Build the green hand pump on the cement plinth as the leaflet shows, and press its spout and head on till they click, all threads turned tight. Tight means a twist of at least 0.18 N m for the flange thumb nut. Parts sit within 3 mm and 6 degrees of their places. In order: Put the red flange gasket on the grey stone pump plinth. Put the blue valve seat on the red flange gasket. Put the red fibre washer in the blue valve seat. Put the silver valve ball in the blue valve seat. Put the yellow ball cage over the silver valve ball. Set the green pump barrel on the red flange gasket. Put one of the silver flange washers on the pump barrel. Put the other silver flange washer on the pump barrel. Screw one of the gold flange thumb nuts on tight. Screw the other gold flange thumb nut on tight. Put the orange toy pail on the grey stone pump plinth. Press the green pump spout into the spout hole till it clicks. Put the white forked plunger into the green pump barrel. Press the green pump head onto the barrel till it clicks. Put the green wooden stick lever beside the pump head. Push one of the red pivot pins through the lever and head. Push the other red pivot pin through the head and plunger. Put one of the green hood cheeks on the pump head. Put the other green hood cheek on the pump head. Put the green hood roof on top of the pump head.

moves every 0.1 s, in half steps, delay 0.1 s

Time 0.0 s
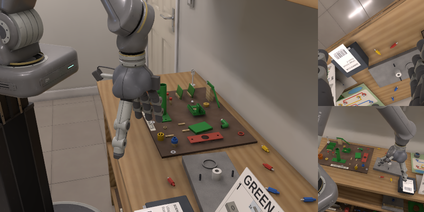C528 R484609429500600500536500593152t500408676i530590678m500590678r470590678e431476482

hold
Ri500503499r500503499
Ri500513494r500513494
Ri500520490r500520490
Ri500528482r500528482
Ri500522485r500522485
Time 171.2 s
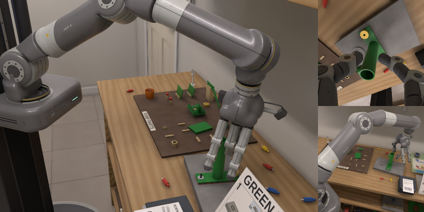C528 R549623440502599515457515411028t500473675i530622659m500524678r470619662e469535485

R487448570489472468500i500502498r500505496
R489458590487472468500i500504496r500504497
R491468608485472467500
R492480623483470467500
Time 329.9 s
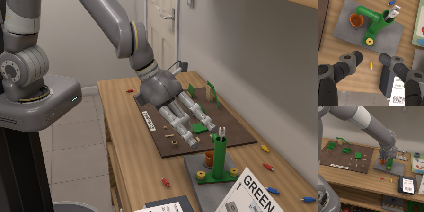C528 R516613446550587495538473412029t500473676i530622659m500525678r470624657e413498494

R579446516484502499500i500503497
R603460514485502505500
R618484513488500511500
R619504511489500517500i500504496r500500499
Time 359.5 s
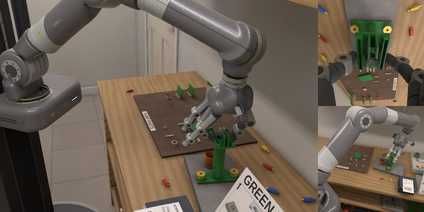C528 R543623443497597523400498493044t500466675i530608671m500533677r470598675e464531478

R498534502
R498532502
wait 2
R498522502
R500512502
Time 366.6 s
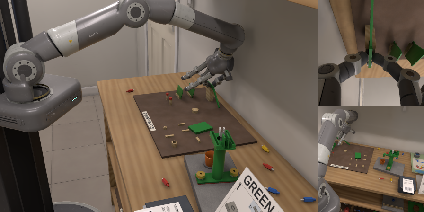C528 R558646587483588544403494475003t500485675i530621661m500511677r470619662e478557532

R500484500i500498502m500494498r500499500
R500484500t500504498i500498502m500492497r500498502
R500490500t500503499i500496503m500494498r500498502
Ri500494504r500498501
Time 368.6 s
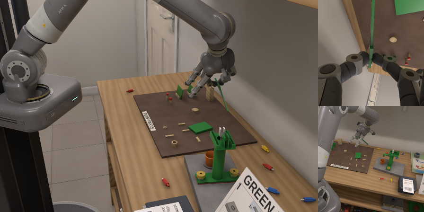C528 R553620525518584552403524494002t500485675i530607671m500510677r470603673e453517500

R489468375503506495500r500506496
R489468373502506500500t500505498m500492497
R489470373501504504500t500504498m500493497
R491470373498502509500t500505498
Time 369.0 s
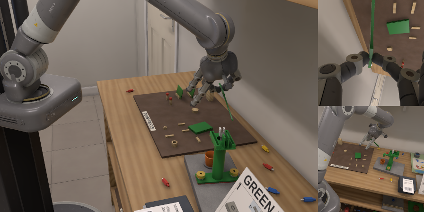C528 R551612497522582552404527498001t500486675i530604673m500510677r470605672e451516490

R493470373496500511500t500506498i500505497m500491496r500504498
R491468375497496515500t500507497m500489495
R491470375498496517500t500508497m500487495
R492476377496496517500t500509497m500486494r500499500
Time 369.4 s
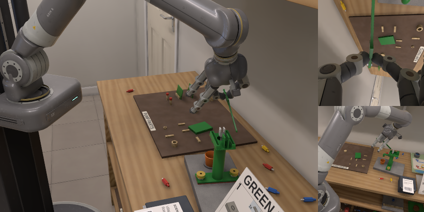C528 R549605469514585550402518497001t500486675i530607671m500510677r470607671e457524479

R489482384494494518500t500510496m500484493r500497502
R488492398496494519500r500496502
R488504415496496517500t500510496r500495503
R485522440497496515500i500499500r500497501
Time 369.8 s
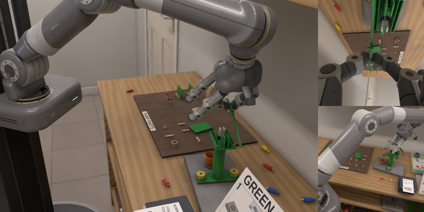C528 R547602444500588547400504493000t500486675i530608670m500510677r470605672e465540465

R481532467497496513500r500497501
R483538489498498509500
R487536505499498504500t500507497i500496502m500489495r500495502
R492522508498500502500t500504499i500494504m500494498r500495502
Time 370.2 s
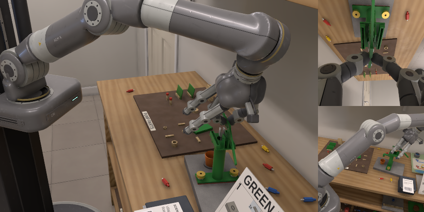C528 R543609438492589546400496491000t500486675i530607670m500510677r470601674e467544463

Ri500494503
hold
Ri500499500m500493497
R502500500i500498501r500501500
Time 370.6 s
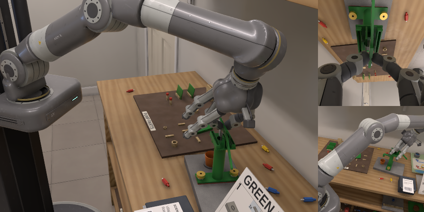C528 R542611439492589545400495492001t500486676i530600674m500510678r470596675e467543464

R504502499502498500500i500497501
R504506499
R504510499
R502512500
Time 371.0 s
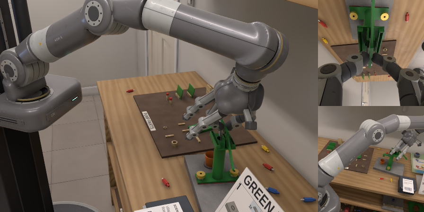C528 R543612438492588546401495491001t500486676i530597675m500510678r470598675e468545463

R500514500
R500516500
R500514500
R500512500
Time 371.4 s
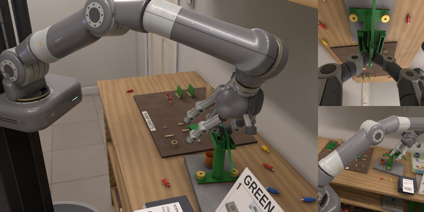C528 R543615438492588546401495491001t500486676i530597675m500510678r470598675e468546463

R500508500
hold
hold
hold
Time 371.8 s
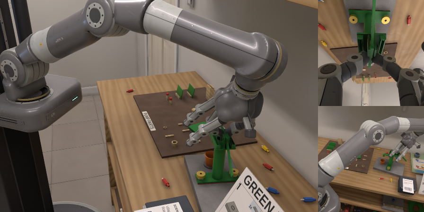C528 R543616438492589546401495491001t500486676i530597675m500510678r470598675e468546463

R500494500
R498488500
hold
hold
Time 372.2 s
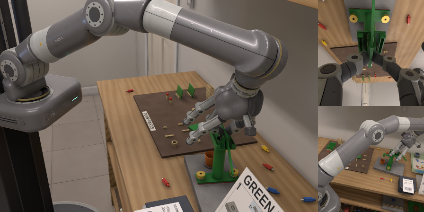C528 R543615439492589546401496491001t500486676i530597675m500510678r470598675e468545463

hold
R500502502500502500500
R501502504498504498500
R501504504
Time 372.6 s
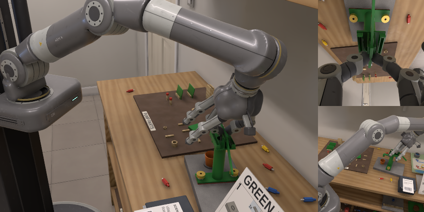C528 R543615439493589545400496492001t500486676i530597675m500510678r470598675e468544464

R498506502
hold
R500502500
R500500500
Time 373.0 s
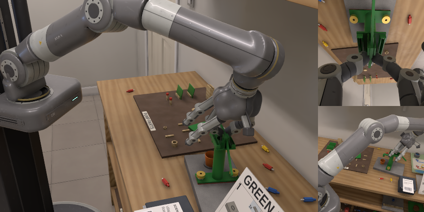C528 R543616439493589545400496492001t500486676i530597675m500510678r470597675e467544464

hold
hold
hold
R500500498
hold
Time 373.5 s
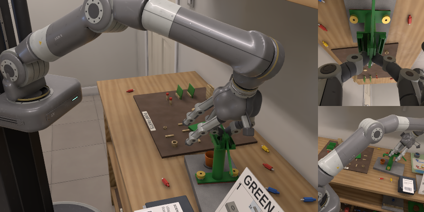C528 R543616439493589545400496492001t500486676i530597675m500510678r470597675e467544464

R500502498
hold
hold
hold
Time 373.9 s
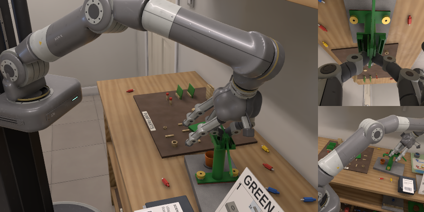C528 R543617439493589545400496492001t500486676i530597675m500510678r470597675e468544464

Rt500502499m500496499
Rt500501500m500499500
Rt500498500m500502500
Rt500497500m500503500
Rt500496500m500504500
Rt500496500m500504500
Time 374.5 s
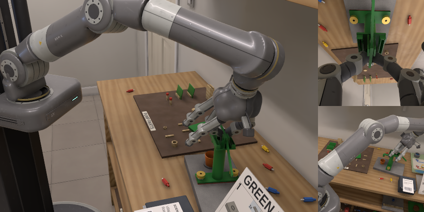C528 R543617439493589545400496492006t500484676i530597675m500513678r470597675e468544464

Ri500511494m500504500r500511494
Ri500519489r500517490
Ri500520488r500518489
Ri500516488r500516489
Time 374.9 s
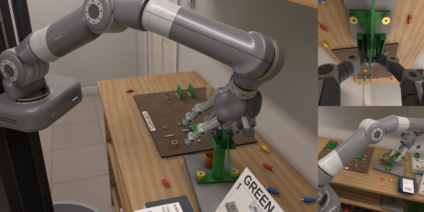C528 R543617439493589545400496492013t500480676i530610668m500517678r470609669e468544464

R501490496i500510492r500512491
R501474487i500507494
R496466491r500504496
R488470511
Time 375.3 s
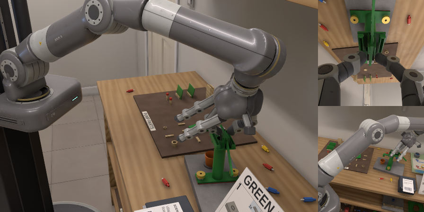C528 R543613437493589545400496492014t500480676i530623658m500517678r470622659e467544463

R480478539r500503497e475446526
R473488565500502500500r500505496
R471500584
R473512602498504502500
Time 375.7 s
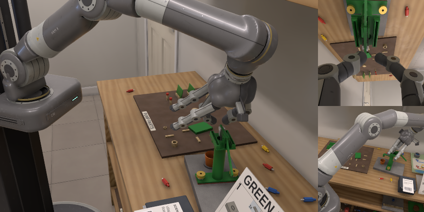C528 R538609447494589545400496494014t500480676i530624657m500517678r470623659e461530472

R475522612r500501499
R478530613498502502500
R478534613500502502500
R480534615500504500500
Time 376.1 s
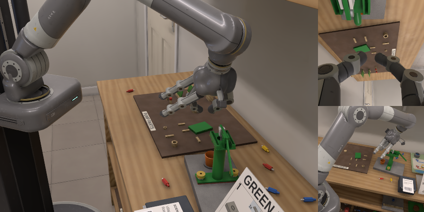C528 R533615472494589545400495496014t500480676i530624657m500517678r470625656e454519486

R480534617
R478534617498502502500
R480534615498502502500
R480534615500504500500
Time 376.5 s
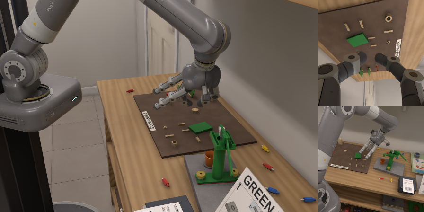C528 R528623497494590544400495498014t500480676i530624657m500517678r470625657e449514497

R478534615
R478536613500502500500
R480534615
R480534615
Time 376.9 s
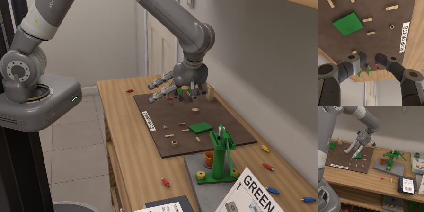C528 R523631523495590544400495500014t500480676i530624657m500517678r470625657e446512506

R480534615t500496500m500504500
R480536613500502500500
R479534609m500504500
R483530602500500500500
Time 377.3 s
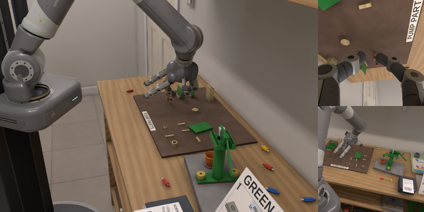C528 R518639548495590544400494501019t500477676i530624657m500520678r470625657e446513516

R484528587
R487526572
R490524555
R492522541
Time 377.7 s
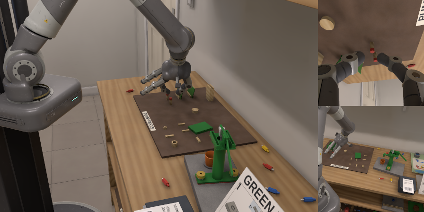C528 R515645566495590544400494501022t500476676i530624657m500521678r470625657e448515523

R495516524
R498506511
hold
hold
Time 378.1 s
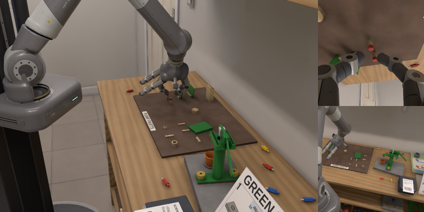C528 R514648571495590544400494501022t500476676i530624657m500521678r470625657e449516524

hold
hold
R499514504
R496526511
R497532515
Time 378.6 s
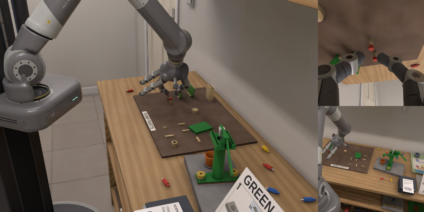C528 R514650571495590544400494501022t500476676i530624657m500521678r470625657e450518525

R497530513
R498524511
R498518509t500505500m500496500
Rt500506500m500495500
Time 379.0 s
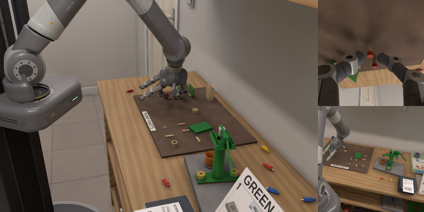C528 R513656574495590544400494501022t500476676i530624657m500521678r470625657e453520527

hold
Rt500506500m500495500
Rt500506500m500495500
Rt500506500m500495500
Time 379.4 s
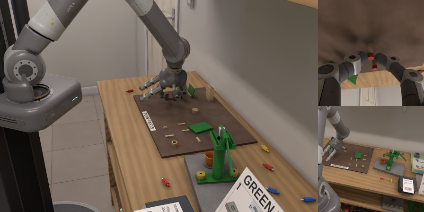C528 R513656575495590544400494501010t500483676i530624657m500516678r470625657e453520527

R500500500t500502499m500497499r500499501
Rt500504498i500497503m500493497r500496503
Rt500507496i500493506m500488495r500493506
Rt500508496m500488495r500493506
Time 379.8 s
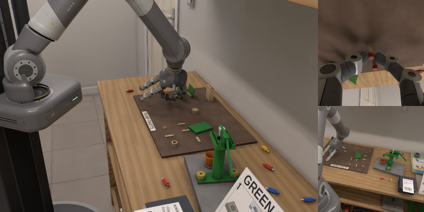C528 R513656575495590544400494501008t500484676i530623658m500515678r470623659e453520527

R500498500t500509496i500492506m500488495r500492506
R500488500t500508497i500492506r500492506
R500474500i500492506r500492506
R500468498i500492505r500492505e483484489
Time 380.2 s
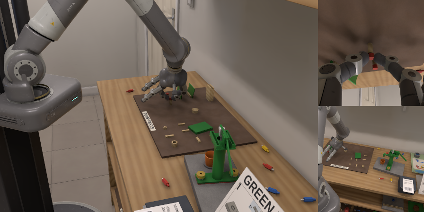C528 R513655575495590544400494501007t500485676i530614666m500515678r470614666e452519527

R500470498i500492505r500492505
R500480498i500493504r500492505
Ri500492504r500492505
hold
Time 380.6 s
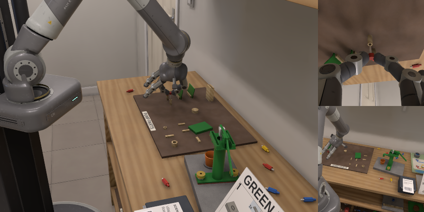C528 R513649575495590544400494501007t500485676i530605672m500515678r470605672e449517525

Ri500494503m500488495
R500498498500498498500i500494503
R501486487498494492500
R502472471495490485500
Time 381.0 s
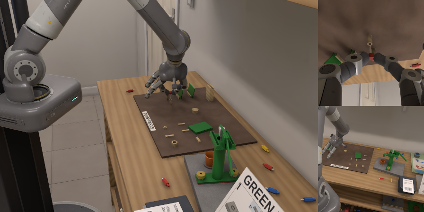C528 R513649574496590544400496500007t500485676i530597675m500515678r470600675e448516525

R500468445493484475500
R500472424488476466500
R503474403485474460500
R504476389483474461500
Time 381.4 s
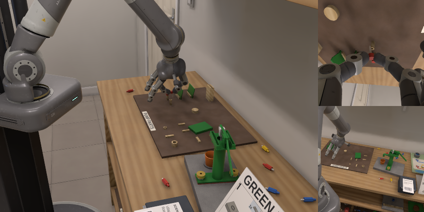C528 R514643561510592538403517485007t500485676i530595676m500515678r470599675e438508517

R505478380482472463500
R504478378478472464500
R503478383478474464500
R502480389478476466500
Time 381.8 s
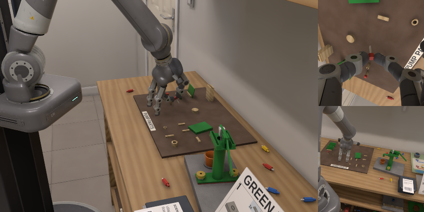C528 R516638534530591529417540461007t500485676i530595676m500514678r470599675e427502506

R505482399480478472500
R504486415481482478500
R504488423481484478500
R503488428481486480500
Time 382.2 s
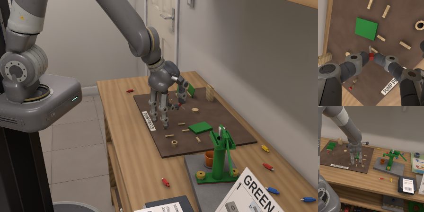C528 R517634513545587522434549443007t500485676i530595676m500514678r470599675e420500499

R502488432484486483500
R503488438484486483500
R503490438484488483500
R502490436482488483500
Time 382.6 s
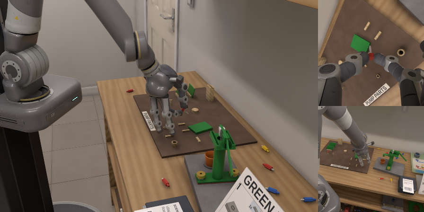C528 R518631498555582517447549431007t500485676i530595676m500514678r470599675e417499495

R504488434482486481500
R504488432482486481500
R503488430480488482500
R503486421477486480500
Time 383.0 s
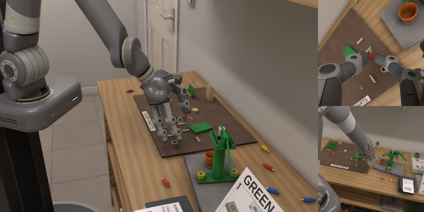C528 R519629483564576512461546420007t500485676i530595676m500514678r470599675e416499492

R504484413475484479500
R503484403471484478500e514506487
R505482392466484475500
R507480392463484473500
